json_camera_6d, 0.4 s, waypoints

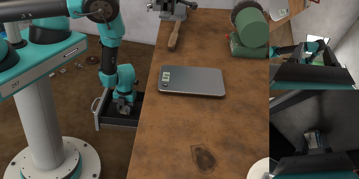R -44 91 1306, -1 81 58, 95 18 -25, 37. L 113 -308 1073, -28 56 -78, 0 -81 -59, 60. Camera 1365, 0 -82 -58
{"right": {"position": [-0.044, 0.091, 1.306], "rotation": [0.308, -0.551, 0.776, 0.951, 0.183, -0.248], "gripper": 0.037}, "left": {"position": [0.113, -0.308, 1.073], "rotation": [0.960, 0.163, -0.227, -0.001, -0.811, -0.586], "gripper": 0.060}}

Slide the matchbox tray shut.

{"right": {"position": [-0.043, 0.098, 1.311], "rotation": [0.307, -0.551, 0.776, 0.952, 0.182, -0.248], "gripper": 0.032}, "left": {"position": [0.113, -0.308, 1.073], "rotation": [0.960, 0.163, -0.227, -0.001, -0.811, -0.586], "gripper": 0.060}}
